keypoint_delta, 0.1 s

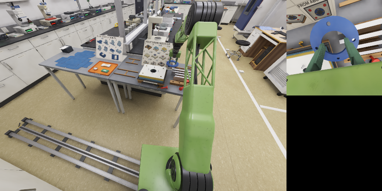R 329 566 980, 3 100 9, 96 -1 -29, 57. Base. Head 5 49. Camera 704, 0 75 66, 100 0 0

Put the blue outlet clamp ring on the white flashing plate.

R437499475488500501511501494 B500500500
